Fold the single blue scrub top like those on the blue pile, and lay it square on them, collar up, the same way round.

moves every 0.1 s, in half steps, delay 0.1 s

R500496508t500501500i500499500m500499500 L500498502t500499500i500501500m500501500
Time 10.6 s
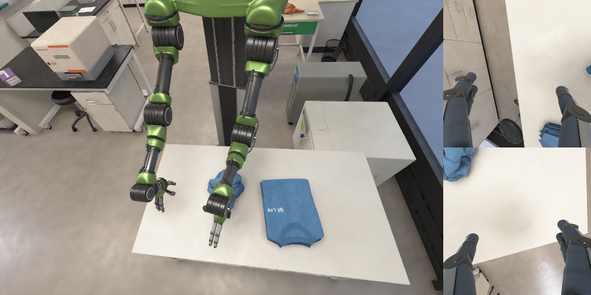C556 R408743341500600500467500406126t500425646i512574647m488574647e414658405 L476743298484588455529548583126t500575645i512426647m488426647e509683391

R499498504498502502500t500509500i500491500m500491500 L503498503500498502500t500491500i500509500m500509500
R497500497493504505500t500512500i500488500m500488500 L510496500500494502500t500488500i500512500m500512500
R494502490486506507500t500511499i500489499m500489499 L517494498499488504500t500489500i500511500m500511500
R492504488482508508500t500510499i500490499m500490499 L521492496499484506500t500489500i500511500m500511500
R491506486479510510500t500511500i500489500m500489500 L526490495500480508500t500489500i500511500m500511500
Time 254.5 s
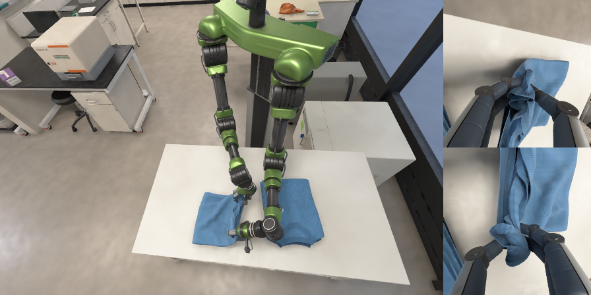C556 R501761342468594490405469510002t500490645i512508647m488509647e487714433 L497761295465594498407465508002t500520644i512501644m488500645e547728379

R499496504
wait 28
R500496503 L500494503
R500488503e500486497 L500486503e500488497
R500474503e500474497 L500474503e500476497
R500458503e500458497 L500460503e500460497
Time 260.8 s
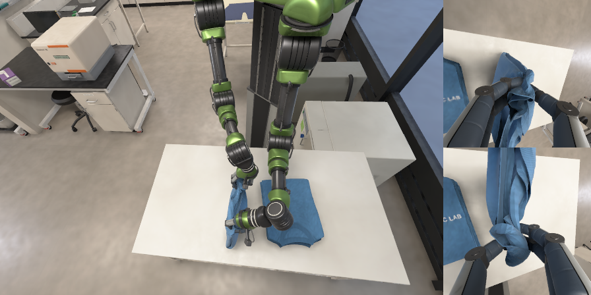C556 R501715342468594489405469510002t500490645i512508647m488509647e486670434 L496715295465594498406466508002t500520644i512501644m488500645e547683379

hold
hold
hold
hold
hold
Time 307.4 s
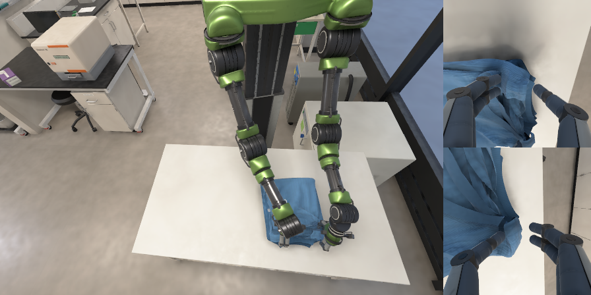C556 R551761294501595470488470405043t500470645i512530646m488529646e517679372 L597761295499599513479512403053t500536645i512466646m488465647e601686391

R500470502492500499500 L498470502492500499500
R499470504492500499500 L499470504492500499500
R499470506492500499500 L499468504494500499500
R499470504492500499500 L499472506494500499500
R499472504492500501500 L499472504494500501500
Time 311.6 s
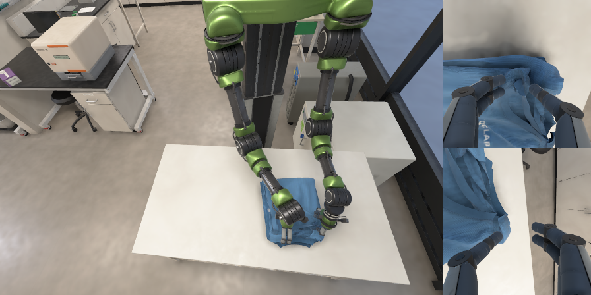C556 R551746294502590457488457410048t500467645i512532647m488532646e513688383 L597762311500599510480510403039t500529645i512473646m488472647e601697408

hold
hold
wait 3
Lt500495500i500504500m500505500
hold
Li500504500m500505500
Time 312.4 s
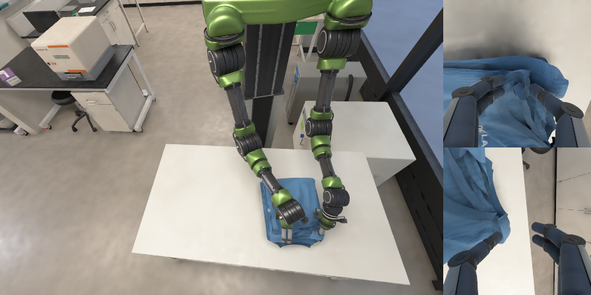C556 R551746294502590457488457410048t500467645i512532647m488532646e513688383 L597765311500600509480509402037t500528645i512473646m488473647e601697409

Lt500496500i500504500m500505500
Lt500496500i500504500m500505500
Lt500496500i500504500m500505500
Lt500496500i500504500m500505500
Lt500496500i500504500m500505500
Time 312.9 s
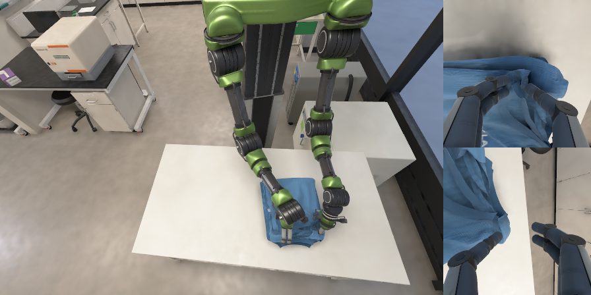C556 R551746294502590457488457410048t500467645i512532647m488532646e513688383 L597765311500600509480509402023t500521645i512479646m488481647e601697409

Lt500496500i500504500m500505500
Lt500496500i500504500m500505500
Lt500496500i500504500m500505500
Lt500496500i500504500m500505500
Lt500496500i500505500m500506500
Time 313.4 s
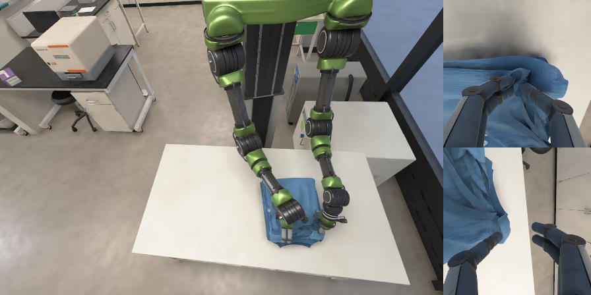C556 R551746294502590457488457410048t500467645i512532647m488532646e513688383 L597765311500600509480509402011t500515645i512485646m488488647e601697409

Lt500495500i500505500m500506500
Lt500495500i500505500m500506500
Lt500495500i500505500m500506499
Lt500495500i500505500m500506499
Lt500495500i500505500
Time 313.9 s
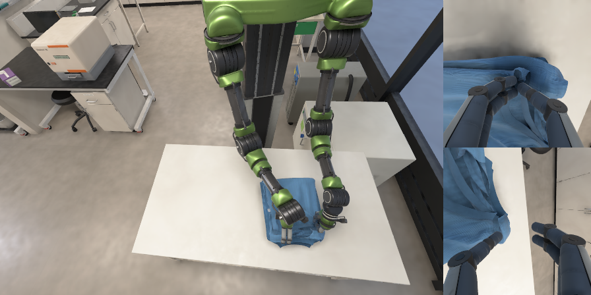C556 R551746294502590457488457410048t500467645i512532647m488532646e513688383 L597764311500600509480509402000t500508646i512491647m488496647e601697409

Lt500494500i500505500
Lt500494499i500505500
L500500502t500492496i500505498m500508497
Lt500480488i500515492m500518491
Lt500471481i500522487m500525486
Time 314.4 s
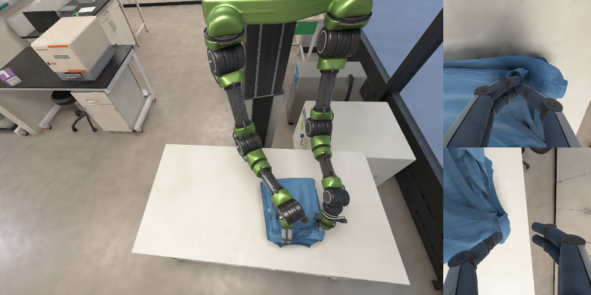C556 R551746294502590457488457410048t500467645i512532647m488532646e513688383 L597765311500600509480509402000t500504646i512497647m488497648e601697409

Lt500470479i500523486m500526484
Lt500472481
Lm500524485
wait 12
L498494498
L497490494
L497486490
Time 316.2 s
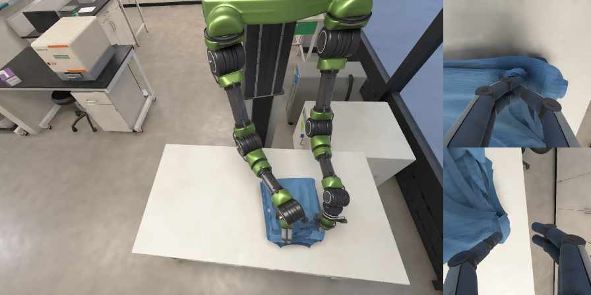C556 R551746294502590457488457410048t500467645i512532647m488532646e513688383 L597764310500600509480509402000t500500644i512500645m488500646e601697409

L496484487
L497484481
L495486479502500500500
L495490477t500477484i500518489
L495494477504500501500t500482486m500516490
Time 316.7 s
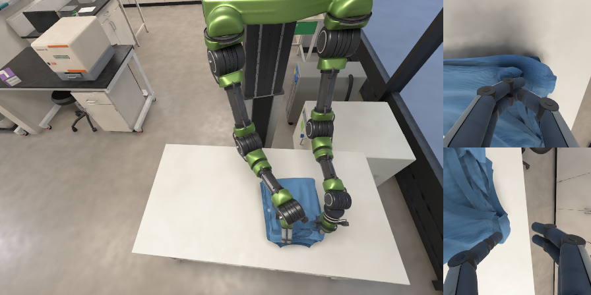C556 R551746294502590457488457410048t500467645i512532647m488532646e513688383 L596762307500600510480510403000t500493640i512505643m488507643e601695405

L496498473506500501500i500515491
L496502473508500501500t500512505i500491504m500489504
L495504475508500501500
L497506479506500501500
L496506483504500501500t500479485i500516491m500518490
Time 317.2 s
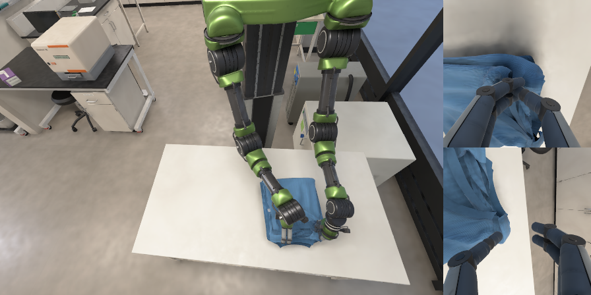C556 R551746294502590457488457410048t500467645i512532647m488532646e513688383 L595762301499599515480514403000t500497642i512503643m488505643e601690396

L498506488504500501500i500517490
Li500516491m500517490
Lt500482487
hold
L500498502
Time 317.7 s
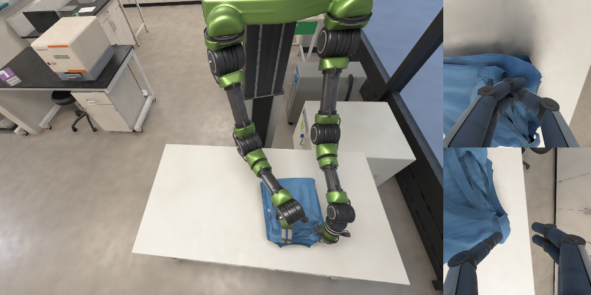C556 R551746295502590457488457410048t500467645i512532647m488532646e513688383 L595763299499599517480517404000t500494640i512505643m488508642e600686391

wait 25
L499494504t500483488i500513492m500513491
L501488506498500500500t500497496i500500498m500500498
L501482508t500519503i500483502m500484502
L503478510496500499500t500527505i500476504m500470504
L502476512496500499500i500477505
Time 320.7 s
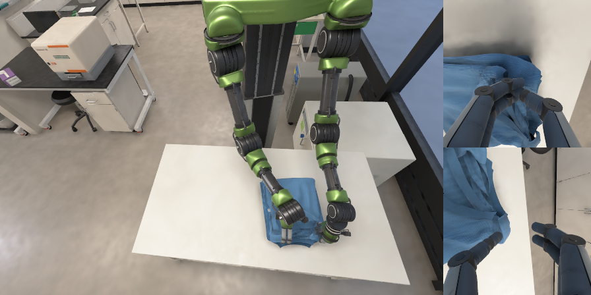C556 R551746294502590457488457410048t500467645i512532647m488532646e513688383 L595762299499599516480516403000t500498639i512503640m488505640e600687392

L504478517496500499500t500527507i500477506
L505484521494500499500t500520505i500480504m500482504
L505488521492500499500t500509501m500492501
L507492525492500499500
L506494527492500499500
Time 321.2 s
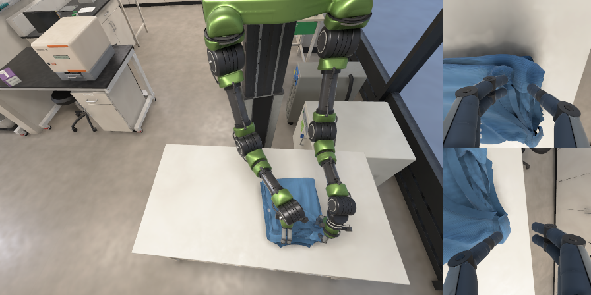C556 R551746294502590457488457410048t500467645i512532647m488532646e513688383 L596758302500599512480512403033t500526646i512475647m488475647e601691399

L506494527492500499500
L506496527492500499500
L505496523492500499500
L505498521
hold
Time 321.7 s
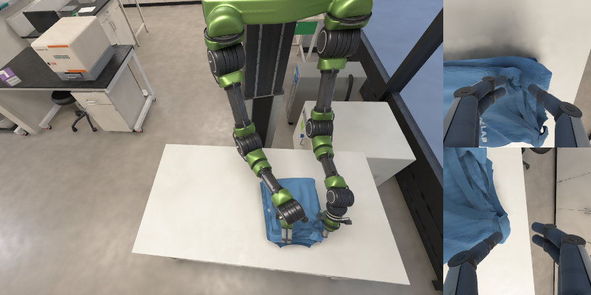C556 R551746295502590457488457410048t500467645i512532647m488532646e513688383 L597758307500600506480506402035t500527645i512474647m488474647e601696407

L501500508498500500500
hold
hold
hold
L498498502498500500500
L497498504
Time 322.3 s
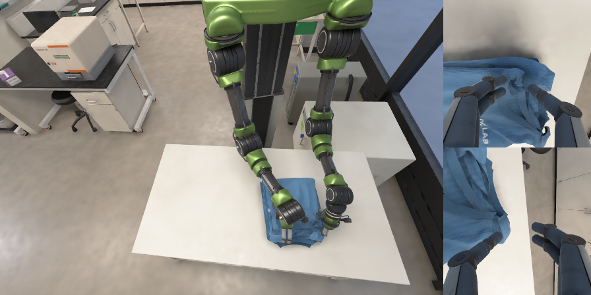C556 R551746294502590457488457410048t500467645i512532647m488532646e513688383 L598758308500600505480505402035t500527645i512474647m488474647e601697410

L497498506496500501500
L497498508494500501500
L497500510492500501500
L497500510492500499500
L497502510490500499500
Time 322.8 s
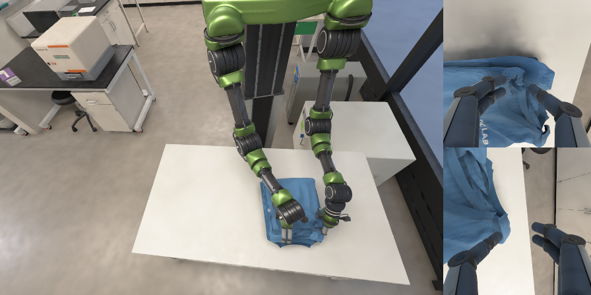C556 R551746294502590457488457410048t500467645i512532647m488532646e513688383 L597758309500600501480501402035t500527645i512474647m488474647e601698412

L497502508490500499500
L497504508490500501500
L497506508488500500500
L497508508488500500500
L497510508486500500500
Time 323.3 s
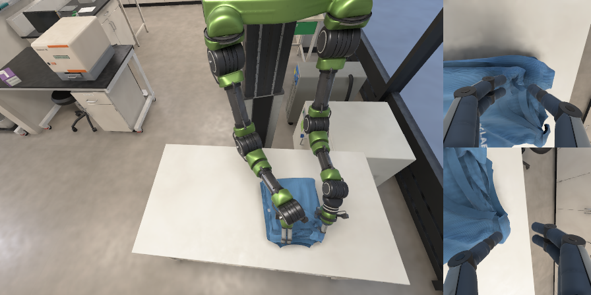C556 R551746294502590457488457410048t500467645i512532647m488532646e513688383 L597759310500600494480494402035t500527645i512474647m488474647e601700417

L497510506486500500500
L497512506486500500500
L497514506486500500500
L499514504486500500500
L500518500488500498500
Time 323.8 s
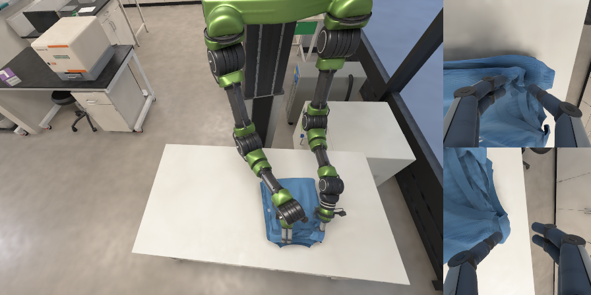C556 R551746295502590457488457410048t500467645i512532647m488532646e513688383 L596762311500599484480484403035t500527645i512474647m488474647e601702423

L499522496492500499500
L498522488
L497518481
L498510471498500500500
L498506467
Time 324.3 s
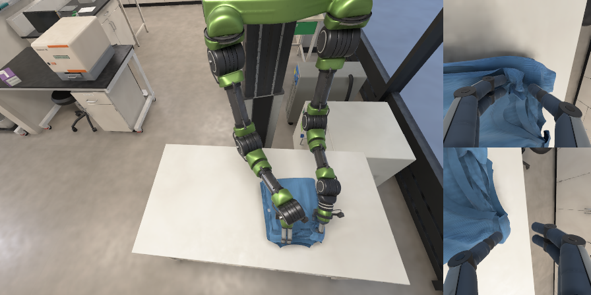C556 R551746295502590457488457410048t500467645i512532647m488532646e513688383 L596766308501598480480480404035t500527645i512474647m488474647e601702423

L497502465
L497500463
L495498461
L495496461
L495494461
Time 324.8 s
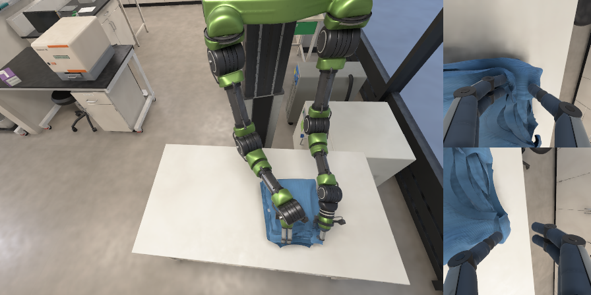C556 R551746295502590457488457410048t500467645i512532647m488532646e513688383 L595767300501598479480480404036t500527645i512474647m488473647e601699415

L497494463
L498490467i500501499
L498486473m500502499
L499478482
L500468488i500501500
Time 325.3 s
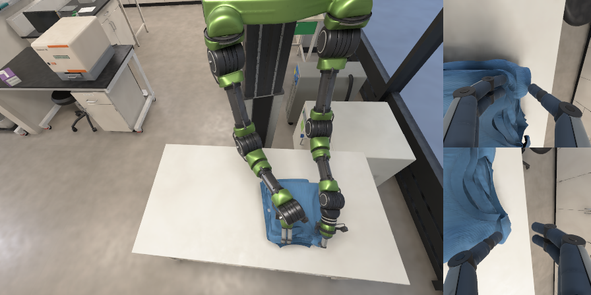C556 R551746294502590457488457410048t500467645i512532647m488532646e513688383 L595765293501598479480480404035t500527645i512474646m488474646e600696407

L501464494502500500500m500501500
L501460496
L500462500506500501500i500500501
L499464504508500501500i500499500m500499500
L501468506510500499500
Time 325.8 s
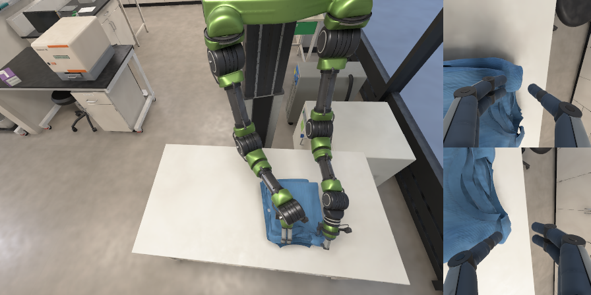C556 R551746295502590457488457410048t500467645i512532647m488532646e513688383 L595758291500598481480481404035t500527645i512474647m488475646e600695406

L501470508510500499500
L503474508508500499500
L501476510508500501500
L503478510506500501500
L501480510506500501500
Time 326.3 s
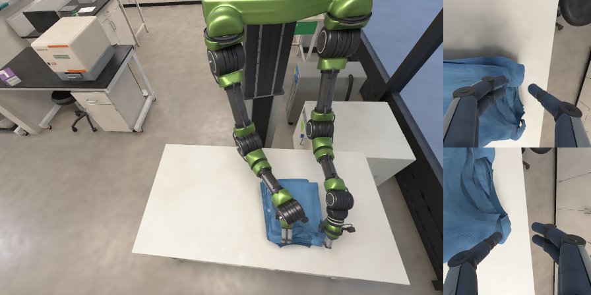C556 R551746294502590457488457410048t500467645i512532647m488532646e513688383 L595752293500599488480488403035t500527645i512474646m488474646e600695404

L503482510506500501500
L501486510
hold
hold
hold
